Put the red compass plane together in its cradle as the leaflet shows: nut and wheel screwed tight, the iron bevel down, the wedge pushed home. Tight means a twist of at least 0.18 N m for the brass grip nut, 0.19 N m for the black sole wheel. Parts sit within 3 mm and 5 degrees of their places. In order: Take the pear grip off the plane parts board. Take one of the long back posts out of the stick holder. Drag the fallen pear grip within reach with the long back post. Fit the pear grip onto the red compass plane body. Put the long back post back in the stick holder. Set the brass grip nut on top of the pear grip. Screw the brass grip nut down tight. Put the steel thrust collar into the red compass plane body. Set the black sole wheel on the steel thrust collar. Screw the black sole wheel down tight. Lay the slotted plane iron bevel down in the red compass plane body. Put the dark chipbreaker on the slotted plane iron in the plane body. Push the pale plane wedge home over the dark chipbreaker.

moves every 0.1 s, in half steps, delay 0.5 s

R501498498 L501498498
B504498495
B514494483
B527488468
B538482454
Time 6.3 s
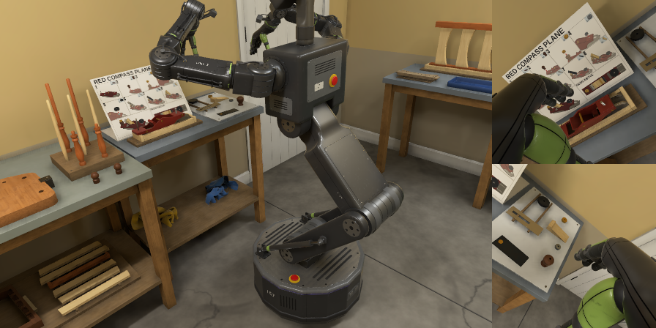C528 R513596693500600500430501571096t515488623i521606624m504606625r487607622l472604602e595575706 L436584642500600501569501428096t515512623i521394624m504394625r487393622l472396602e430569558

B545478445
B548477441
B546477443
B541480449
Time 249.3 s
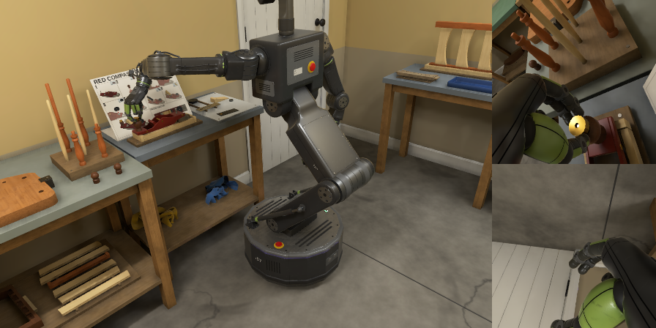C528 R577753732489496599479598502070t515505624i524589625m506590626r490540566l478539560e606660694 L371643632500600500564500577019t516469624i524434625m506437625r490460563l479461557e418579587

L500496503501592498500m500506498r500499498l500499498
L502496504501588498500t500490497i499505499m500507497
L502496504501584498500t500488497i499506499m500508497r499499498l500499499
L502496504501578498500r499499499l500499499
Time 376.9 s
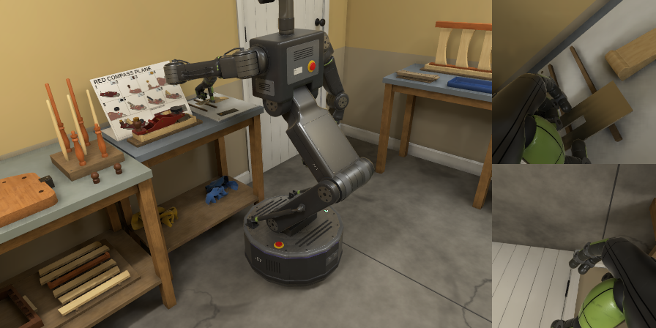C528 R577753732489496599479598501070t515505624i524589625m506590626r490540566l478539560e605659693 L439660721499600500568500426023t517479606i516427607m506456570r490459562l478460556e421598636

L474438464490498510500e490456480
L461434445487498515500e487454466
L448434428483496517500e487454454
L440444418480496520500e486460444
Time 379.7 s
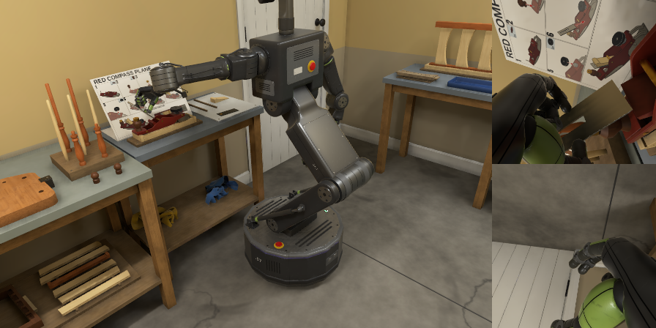C528 R577753732489496599479598502070t515505624i524589625m506590626r490540566l478539560e605659693 L376637635445566449574510433023t517479606i516427607m506456570r490459562l478460556e425586570

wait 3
L502500501
L503506502499502502500
L503510502
L504510505
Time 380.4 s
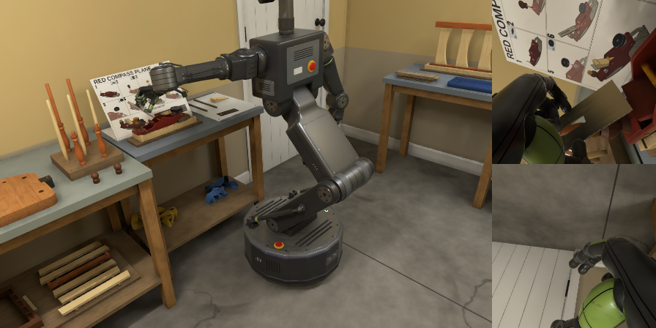C528 R577753732489496599479598502070t515505624i524589625m506590626r490540566l478539560e605659693 L376636636445566449574510433023t517479606i516427607m506456570r490459562l478460556e424585570

L504508505497500500500
L503508502
L503510502
L505508503500502500500
L504506505
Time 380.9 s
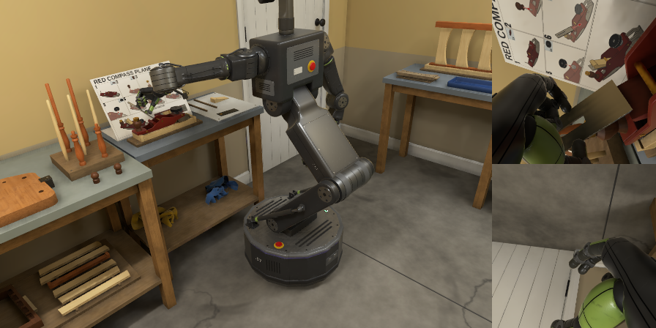C528 R577753732489496599479598502070t515505624i524589625m506590626r490540566l478539560e605659693 L376638636444566449573510432023t517479606i516427607m506456570r490459562l478460556e424586571

L505504503
L506502502
L507500500
L504500501
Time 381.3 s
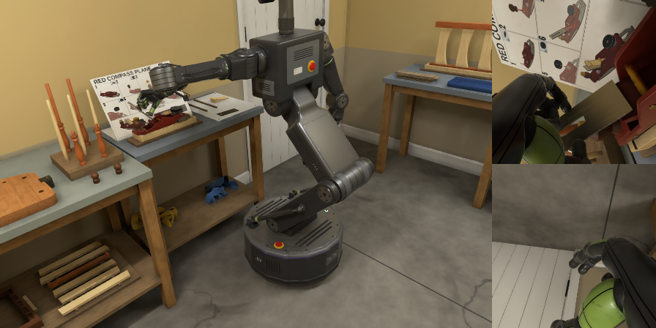C528 R577753732489496599479598502070t515505624i524589625m506590626r490540566l478539560e605659693 L377641636444565449572509432023t517479606i516427607m506456570r490459562l478460556e424586572

L503502502t499497499i501503500l501500501
L504502505498502499500
L501504508497504498500
L500504510495506497500
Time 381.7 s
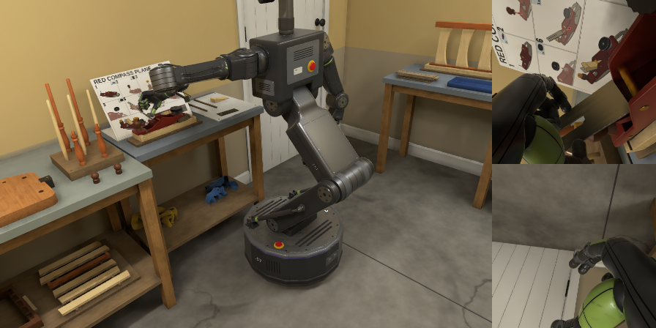C528 R577753732489496599479598502070t515505624i524589625m506590626r490540566l478539560e605659693 L378642636443565449572509432023t517479606i516427607m506456570r490459562l478460556e424587572

L499504512493508495500
L499502512493508495500
L500500510495506497500
hold
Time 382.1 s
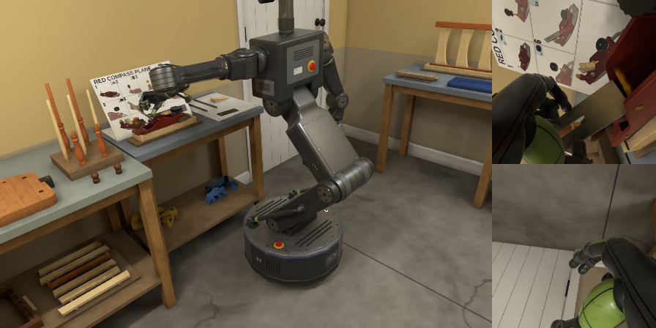C528 R577753732489496599479598502070t515505624i524589625m506590626r490540566l478539560e605659693 L378642637443565449572509431023t517479606i517426608m506456570r490459562l479460556e423587572

L500498503
hold
hold
hold
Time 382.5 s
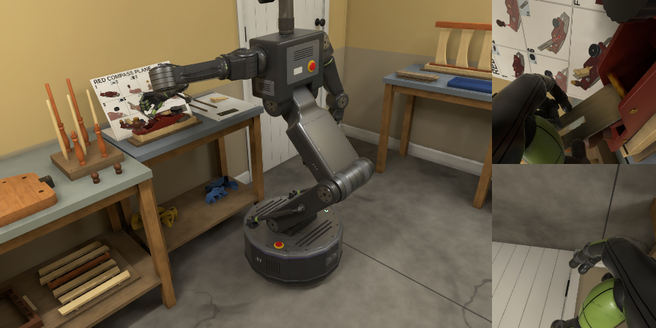C528 R577753732489496599479598502070t515505624i524589625m506590626r490540566l478539560e605659693 L378644639443564449568503427023t516479606i517426608m506456570r490459562l479460556e423587574

hold
L500498500
hold
L502498501
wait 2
L504504505500502497500
L507510510498502496500
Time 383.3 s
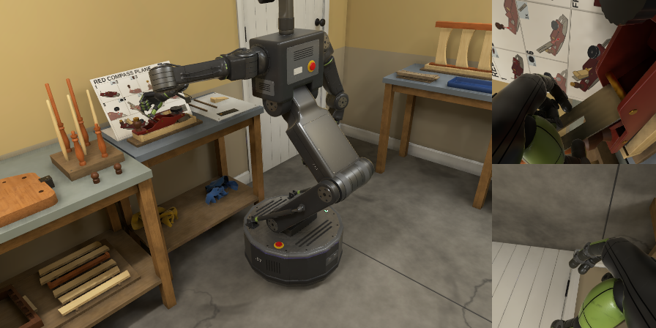C528 R577753732489496599479598502070t515505624i524589625m506590626r490540566l478539560e605659693 L378644639443564450568503426023t516479606i517426608m506456570r490459562l479460556e423587574

L511516515
L514520518498502499500e489500522
L517522517500502500500e489500522
L517522517e491502523
L515518513e492504521
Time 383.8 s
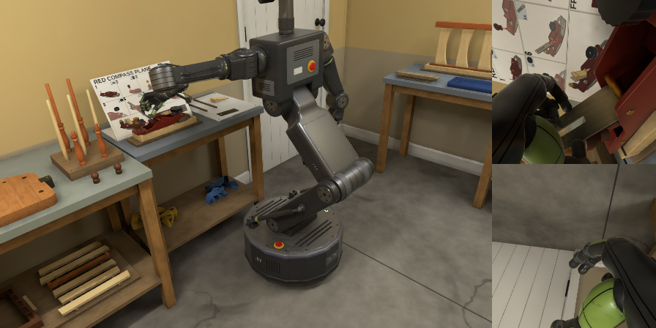C528 R577753732489496599479598502070t515505624i524589625m506590626r490540566l478539560e605659693 L378645639443565450567502426023t516479606i517426608m506456570r490459562l479460556e423587574

L512514511
L509510509
L505506506
hold
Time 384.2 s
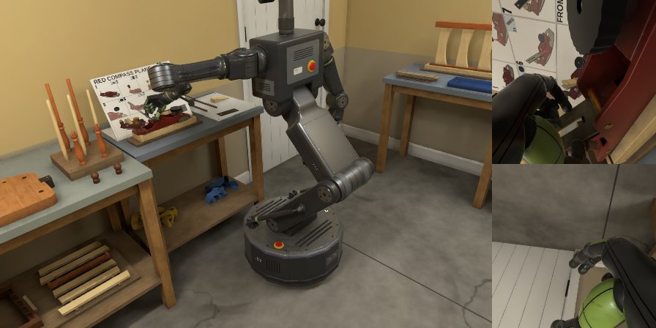C528 R577753732489496599479598502070t515505624i524589625m506590626r490540566l478539560e605659693 L381650643443565450566501425023t516479606i517426608m506456570r490459562l479460556e421587578

hold
Lt501497499i500504498
hold
Lt501498500i500503499
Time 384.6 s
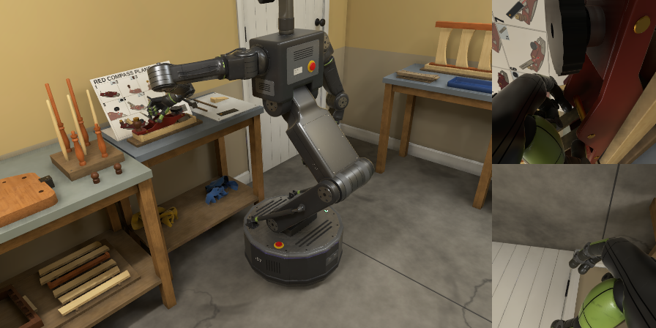C528 R577753732489496599479598502070t515505624i524589625m506590626r490540566l478539560e605659693 L384653645443565450566501425023t516479606i517426608m506456570r490459562l479460556e419588582

Lt500499500i500501500
Lt499501500i500499500
Lt499503500i500496500
Lt499505501i500494501
Lt499507503i499494503m500500502r500500502l500500501
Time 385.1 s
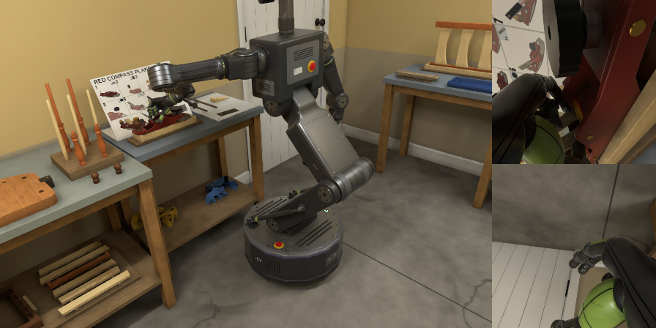C528 R577753732489496599479598502070t515505624i524589625m506590626r490540566l478539560e605659693 L384653645443565450566501425023t516479606i517426608m506456570r490459562l479460556e419588582

Lt500505503m500500503l500500502
Lm500500504
Lr500500502
Ll500501501
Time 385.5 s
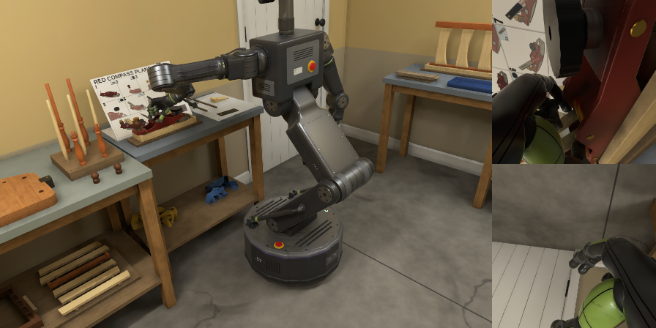C528 R577753732489496599479598502070t515505624i524589625m506590626r490540566l478539560e605659693 L384653645443565450566501425025t516481606i517425608m506456570r490459562l479460556e419588582

hold
Lr500500501
Ll500500501
L503496502t500499500i500501500
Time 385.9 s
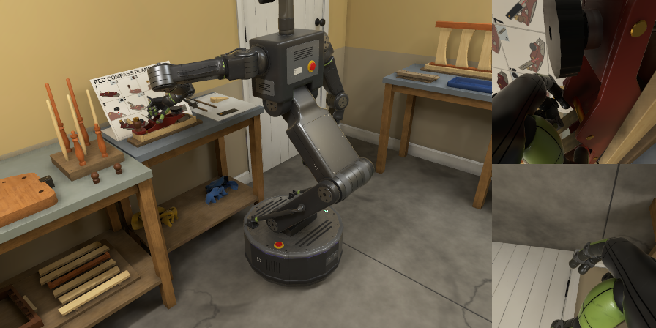C528 R577753732489496599479598502070t515505624i524589625m506590626r490540566l478539560e605659693 L384653645443565450566501425034t515487610i516419611m506457573r490459564l479460558e419588582

L512486511t500496500i500504499m500500499r500500499l501500500
L522474521501500498500t500499500i499500500m500500501r500501500
L534456532502500497500t500498500i500502500m500500499l500500499
L544440539505500493500t500496499i500504499m500500497r500500497l500500497
L557430551510502485500
L570430557515502476500t500497500m500500497e493466530
Re500500500 L583456562517502473500t500503499i500496499m500500503r500500502l500500502e493470541
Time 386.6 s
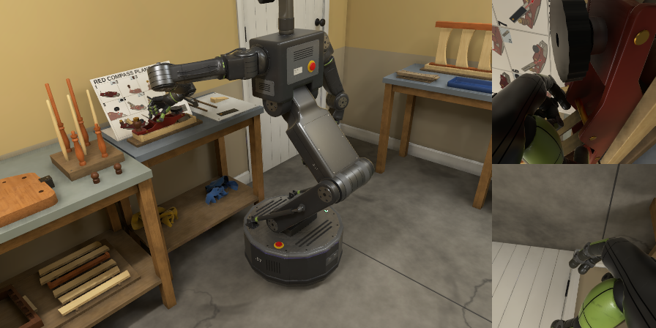C528 R577753732489496599479598502070t515505624i524589625m506590626r490540566l478539560e605659693 L385651646443565450566501425031t516485610i516421610m506456573r490459565l479461559e419588583

L594484567520504472500l500500502e492484556
L599504568519504474500e490498562
L598510565519502474500t500502500r499500502l500500502e493502569
L598516565519502474500l500500501e494506570
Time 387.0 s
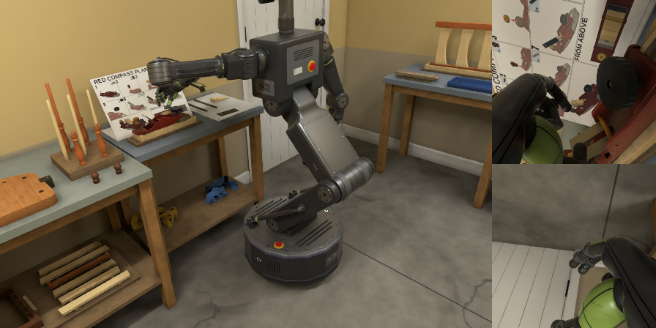C528 R577753732489496599479598502070t515505624i524589625m506590626r490540566l478539560e605659693 L396639656448573455566500424026t516482609i516425610m506456571r491460563l479461557e418584587

L600516566520504475500e497510569
L600514566520504475500e502514573
L600514564520504475500e504518570
L598516563520504475500e509524570
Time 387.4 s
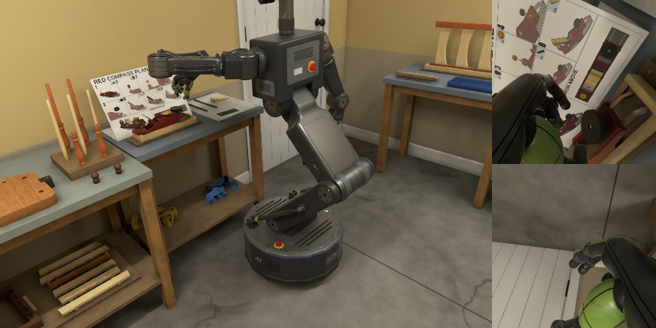C528 R577753732489496599479598502070t515505624i524589625m506590626r490540566l478539560e606659694 L418636671463587468563498423031t516485608i516421609m506456574r491460565l479461558e416580598

L595522563520504475500e513532568
L587542560519504477500e516546563
L576562549516504482500e519556556
L551574532510502490500e517558539
